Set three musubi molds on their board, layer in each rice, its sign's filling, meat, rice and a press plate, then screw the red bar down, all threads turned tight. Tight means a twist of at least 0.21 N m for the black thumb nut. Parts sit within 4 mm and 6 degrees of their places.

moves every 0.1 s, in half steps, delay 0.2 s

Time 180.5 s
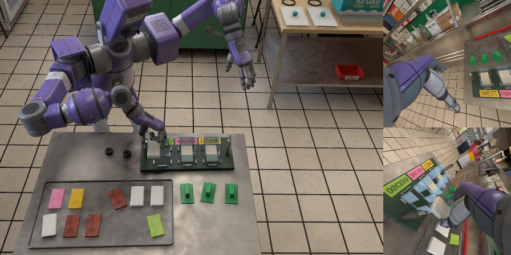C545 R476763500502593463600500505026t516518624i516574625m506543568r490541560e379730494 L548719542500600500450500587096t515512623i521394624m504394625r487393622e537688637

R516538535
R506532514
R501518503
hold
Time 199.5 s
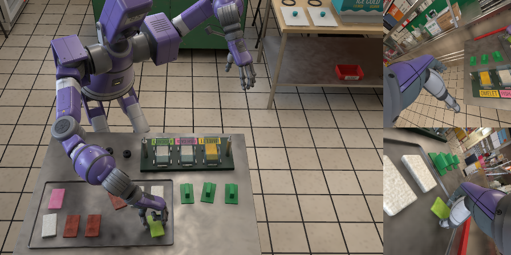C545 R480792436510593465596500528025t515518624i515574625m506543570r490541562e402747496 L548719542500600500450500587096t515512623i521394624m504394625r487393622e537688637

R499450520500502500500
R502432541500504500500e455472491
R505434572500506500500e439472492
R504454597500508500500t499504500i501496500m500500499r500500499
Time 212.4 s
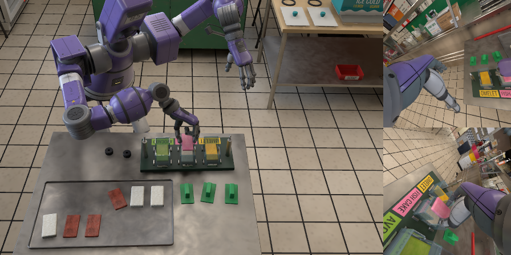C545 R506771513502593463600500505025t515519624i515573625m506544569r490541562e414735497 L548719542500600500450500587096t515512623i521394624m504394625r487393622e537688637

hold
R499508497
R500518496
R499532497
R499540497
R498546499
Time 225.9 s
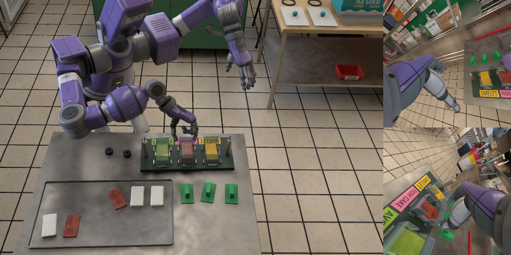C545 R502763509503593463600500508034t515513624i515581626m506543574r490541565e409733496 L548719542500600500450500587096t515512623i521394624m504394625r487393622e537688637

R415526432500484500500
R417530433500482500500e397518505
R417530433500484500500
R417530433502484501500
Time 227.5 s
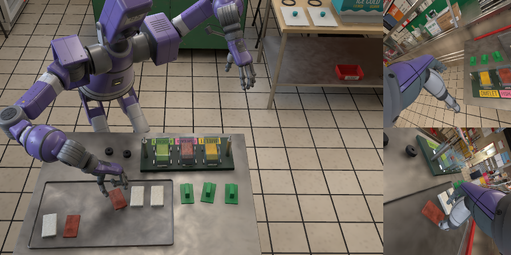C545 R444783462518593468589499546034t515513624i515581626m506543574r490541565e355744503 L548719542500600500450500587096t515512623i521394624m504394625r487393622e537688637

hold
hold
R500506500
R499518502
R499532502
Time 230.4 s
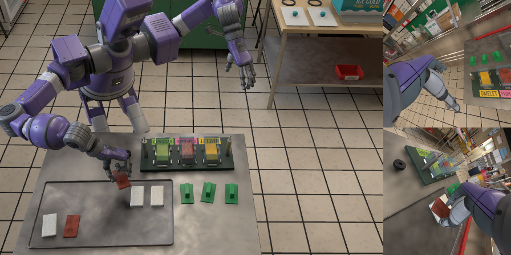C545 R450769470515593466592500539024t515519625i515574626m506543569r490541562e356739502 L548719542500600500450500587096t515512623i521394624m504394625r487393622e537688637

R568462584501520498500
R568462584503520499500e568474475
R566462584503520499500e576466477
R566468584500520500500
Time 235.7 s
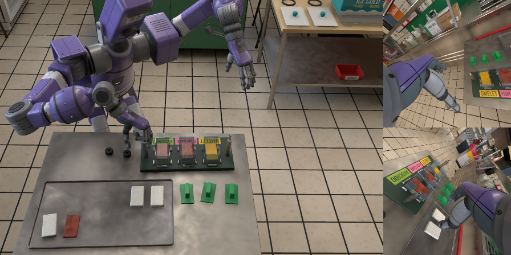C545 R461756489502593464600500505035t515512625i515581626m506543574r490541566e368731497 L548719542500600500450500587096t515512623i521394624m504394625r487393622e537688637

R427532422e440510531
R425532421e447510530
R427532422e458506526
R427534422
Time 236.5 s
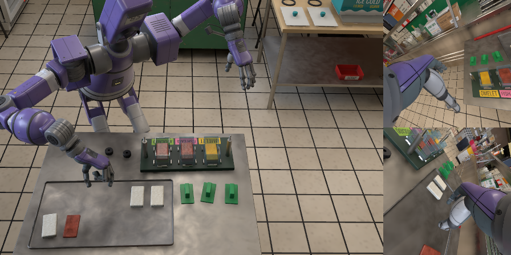C545 R430769456502593464600500505035t515512625i515581626m506543574r490541566e345736508 L548719542500600500450500587096t515512623i521394624m504394625r487393622e537689637

R427534422
R435538433499502502500
R446540442e510508494
R468536466e507504495
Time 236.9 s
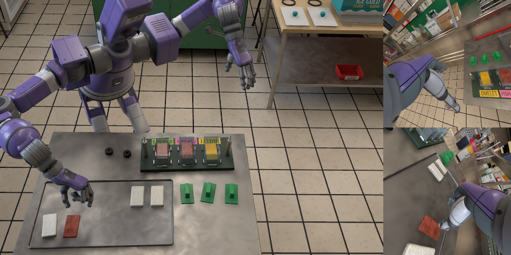C545 R415776440502593464600500505035t515512625i515581626m506543574r490541566e344738510 L548719542500600500450500587096t515512623i521394624m504394625r487393622e537689637

R487530485
R496520498
R500506500
hold
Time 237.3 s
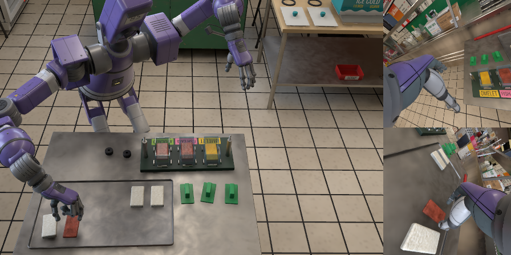C545 R409784434501593464600501504035t515512625i515581626m506543574r490541566e345740509 L548719542500600500450500587096t515512623i521394624m504394625r487393622e537688637

hold
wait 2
R503508499500498500500
R503520499
R503532499501498498500
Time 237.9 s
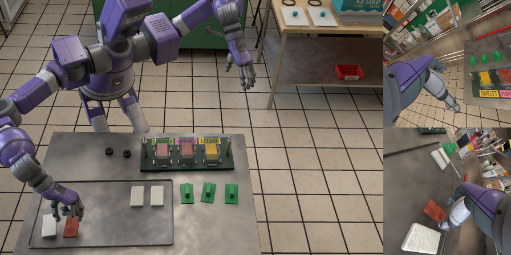C545 R409784434501593464600501504035t515512625i515581626m506543574r490541566e345740509 L548719542500600500450500587096t515512623i521394624m504394625r487393622e537688637

R503540499t500503500i499497500
R503536499t500505500i499495500
R500526500i500495500
R499514502t500504500i500494500
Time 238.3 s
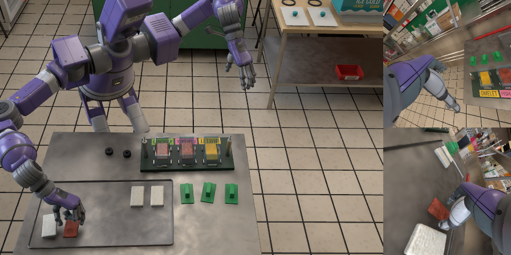C545 R410790434502593464600500505033t515514625i515580626m506543574r490541566e346742509 L548719542500600500450500587096t515512623i521394624m504394625r487393622e537688637

Rt500504500i500494500
R500502500500500500500i500497500
Ri501496499
Ri501496499m500500498r500500498
Rt501505499i501494499m500500497r500500497
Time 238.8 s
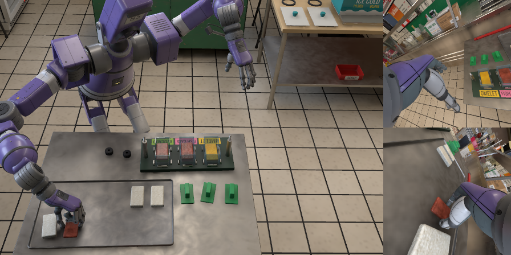C545 R410792434502593464600500505028t514517625i514575626m506543574r490541566e346743509 L548719542500600500450500587096t515512623i521394624m504394625r487393622e537688637

hold
hold
R500498500m500501498r500500498
R500494500
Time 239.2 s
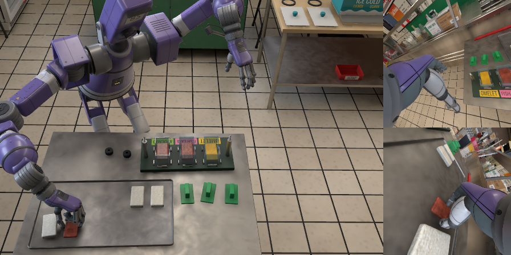C545 R410793434502593464600500505026t514517624i515574625m506543571r490541563e346743509 L548719542500600500450500587096t515512623i521394624m504394625r487393622e537688637

R500486500
R506478505
R530470521
R556468536
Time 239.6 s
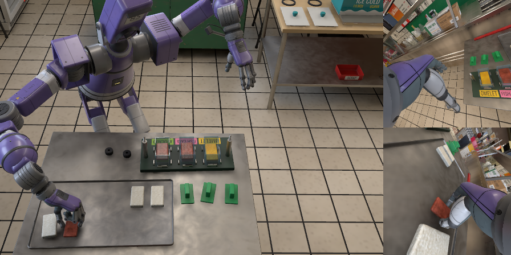C545 R410791434502593464600500505026t515518624i515573625m506544569r490541561e346743509 L548719542500600500450500587096t515512623i521394624m504394625r487393622e537688637

R576472549
R587476558e512490490
R592480563e518490486
R595478564e527494482
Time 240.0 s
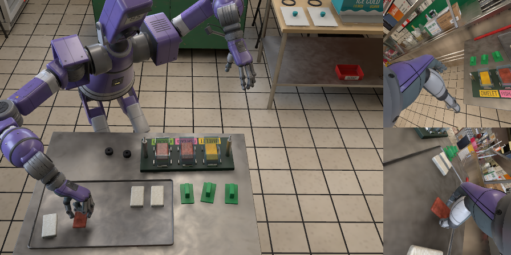C545 R420785440502593463600500505025t515518624i515573625m506544569r490541561e346741508 L548719542500600500450500587096t515512623i521394624m504394625r487393622e537688637

R593480561e532500480
R593478561e541500475
R595480564e549498473
R595478564
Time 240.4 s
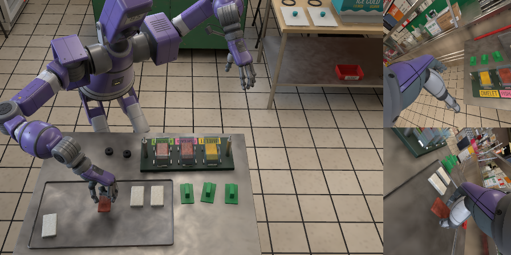C545 R439781453502593463600500505025t515518624i515572625m506544569r490541561e351740505 L548719542500600500450500587096t515512623i521394624m504394625r487393622e537688637

R594478564
R593480561
R595480564
R594478564
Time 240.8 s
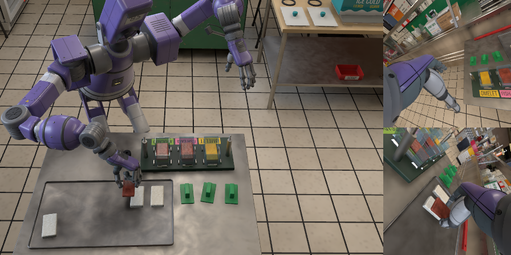C545 R458777466502593464600500505025t515518624i515572625m506544569r490541561e362740499 L548719542500600500450500587096t515512623i521394624m504394625r487393622e537688637

R594478564e585488481
R593480561
R594480562
R594480564
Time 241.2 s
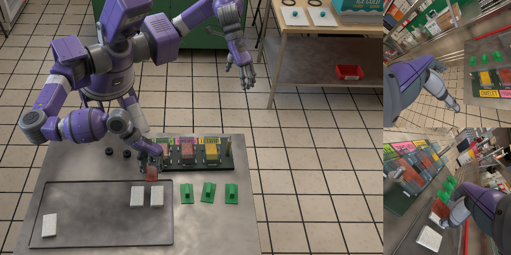C545 R477773479502593464600500505025t515518624i515572625m506544569r490541561e379739495 L548719542500600500450500587096t515512623i521394624m504394625r487393622e537688637

R591478560
R594478564e599482511
R594478564e600476518
R594480564e603478526
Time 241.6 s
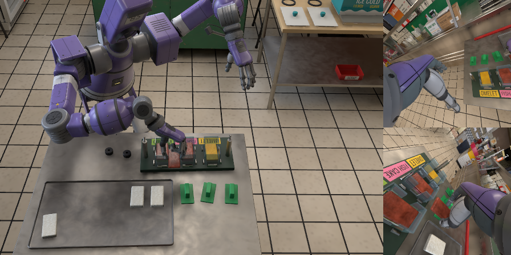C545 R496768492502593464600500505025t515518624i515572625m506544569r490541561e399737494 L548719542500600500450500587096t515512623i521394624m504394625r487393622e537688637

R594478562e600478533
R592484563
R577502551
R562526542
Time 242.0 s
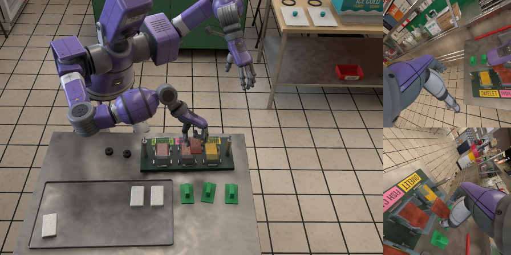C545 R516764505502593464600500505025t515518624i515572625m506544569r490541561e421732499 L548719542500600500450500587096t515512623i521394624m504394625r487393622e537688637

R537536525
R513532509
R500518500
hold
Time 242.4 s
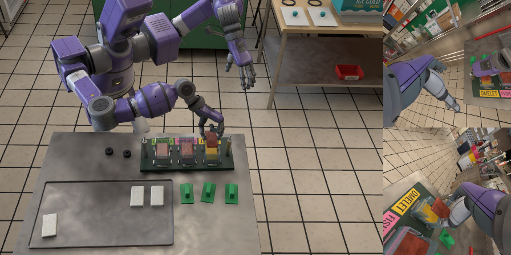C545 R529767514502593464600500505025t515518624i515572625m506544569r490541561e434733506 L548719542500600500450500587096t515512623i521394624m504394625r487393622e537688637

hold
R500500500
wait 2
R501514498
R501528498
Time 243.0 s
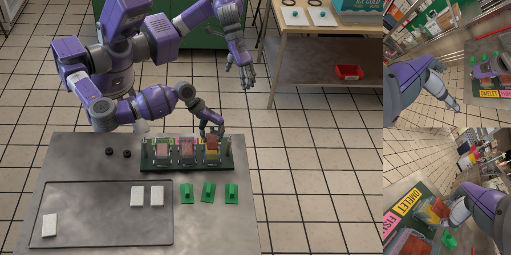C545 R529770514502593464600500505025t515518624i515572625m506544569r490541561e433735506 L548719542500600500450500587096t515512623i521394624m504394625r487393622e537688637

R501542498
R501548498
R500546500500498500500
R500536500i500498500e498510499
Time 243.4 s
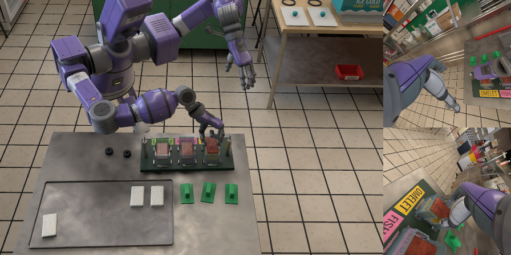C545 R529776513502593464600500505025t515518624i515572625m506544569r490541561e433738506 L548719542500600500450500587096t515512623i521394624m504394625r487393622e537688637

R500520500t500501500i500499500e498504499
Rt500499500i500501500
Rt500498500i500501500
R500498500t500498500i500502500
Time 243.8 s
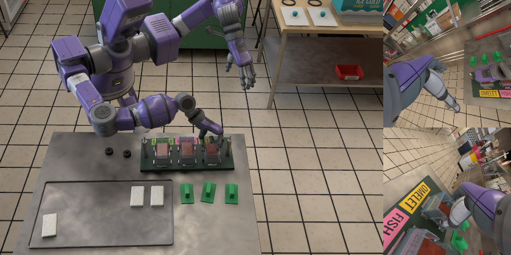C545 R529782513502593464600500506025t515518624i515573625m506544569r490541561e433741506 L548719542500600500450500587096t515512623i521394624m504394625r487393622e537689637

Rt500497500i500502500
Rt500495500i500506500m500500501r500500501
Rm500500503r500500503
Rt500498500i500504500m500499504r500500504
Ri500502500
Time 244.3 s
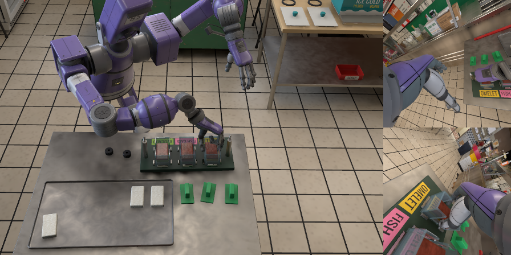C545 R529782513502593464600500506031t514515624i515576625m506544569r490541561e433741506 L548719542500600500450500587096t515512623i521394624m504394625r487393622e537688637

Rm500500502
Rr500500501
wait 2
R500488500
R500472500
R500444500
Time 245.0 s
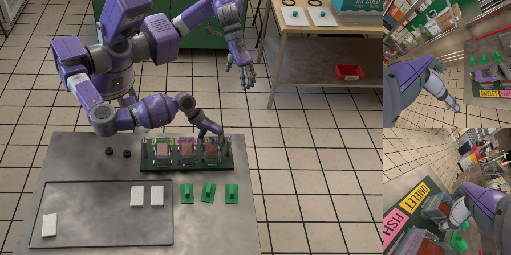C545 R529782513502593464600500506035t514512624i515581625m506544574r490541566e433741506 L548719542500600500450500587096t515512623i521394624m504394625r487393622e537688637

R496424498
R483412485
R466418465
R445454444500502500500e443476470
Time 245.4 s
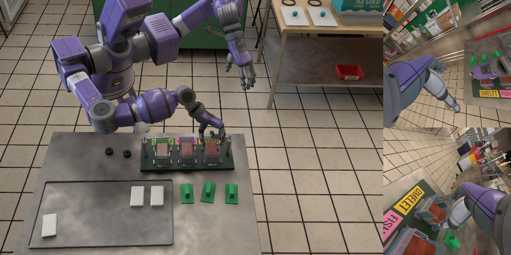C545 R529772513502593464600500506035t514513624i515581625m506544574r490541566e433736506 L548719542500600500450500587096t515512623i521394624m504394625r487393622e537688637

R430492430e425496463
R423520425
R423532425
R423532425
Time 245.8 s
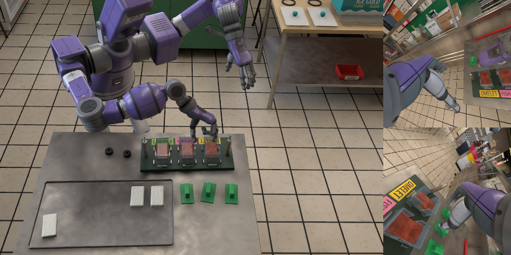C545 R519761503503593463600499505035t514513624i515581625m506544574r490541566e423731500 L548719542500600500450500587096t515512623i521394624m504394625r487393622e537688637

R425532426
R423532425e418518486
R422534424e418514491
R423532425
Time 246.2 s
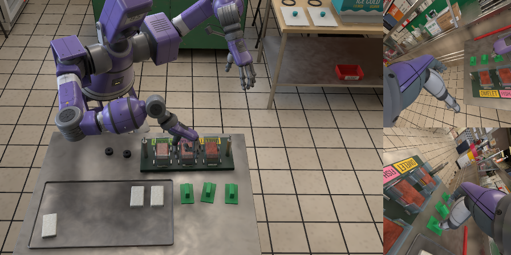C545 R503768488503593463600499505035t514513624i515581625m506544574r490541566e406737495 L548719542500600500450500587096t515512623i521394624m504394625r487393622e537688637

R426532428
R432536434
R444540446500502500500
R465538467
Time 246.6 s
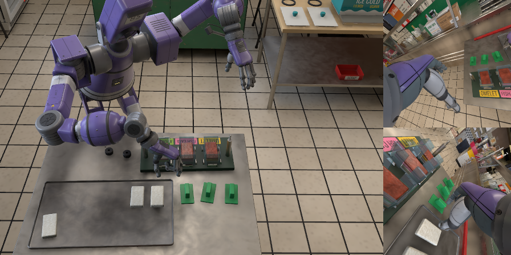C545 R487774472502593464600499505035t514513624i515581625m506544574r490541566e389740494 L548719542500600500450500587096t515512623i521394624m504394625r487393622e537688637

R486530487
R499518497
hold
R500500500
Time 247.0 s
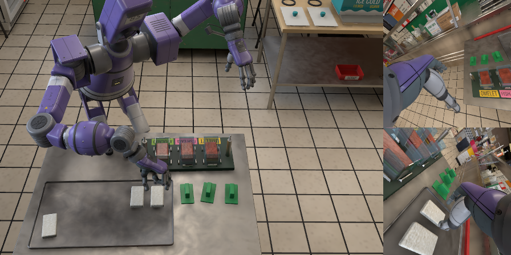C545 R479781465502593464600499505035t514513624i515581625m506544574r490541566e383744495 L548719542500600500450500587096t515512623i521394624m504394625r487393622e537688637

hold
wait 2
R500508500
R500518500
R500530500
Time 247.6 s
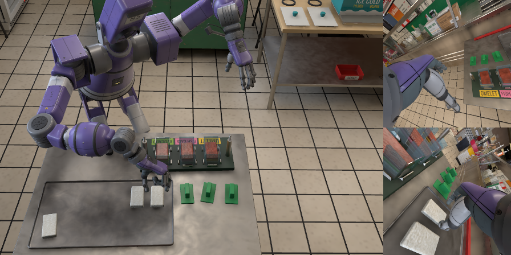C545 R479783465502593463600499505035t514513624i515581625m506544574r490541566e383744495 L548719542500600500450500587096t515512623i521394624m504394625r487393622e537688637

R500536500t501503500i500497500
R499534502t501505500i500495500
R499524502i500495500e497504501
R500514500t500504500i500495500
